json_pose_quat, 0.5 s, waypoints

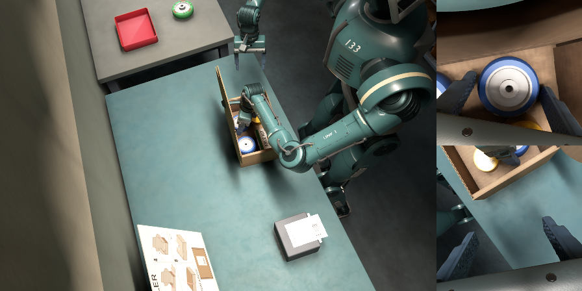R 359 -213 160, 5 23 -97, 98 -21 0, 86. L 430 -58 23, 25 -8 -97, -32 -95 0, 85. Base. Camera 505 745 1290, 2 -49 -87, -98 14 -10
{"right": {"position": [0.359, -0.213, 0.160], "rotation": [0.073, -0.772, -0.625, -0.091], "gripper": 0.086}, "left": {"position": [0.430, -0.058, 0.023], "rotation": [0.022, 0.978, -0.158, 0.130], "gripper": 0.085}, "base": [0.000, 0.000, 0.000]}

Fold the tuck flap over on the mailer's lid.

{"right": {"position": [0.359, -0.213, 0.159]}, "left": {"position": [0.416, -0.050, 0.109], "rotation": [0.020, 0.978, -0.154, 0.135], "gripper": 0.055}}
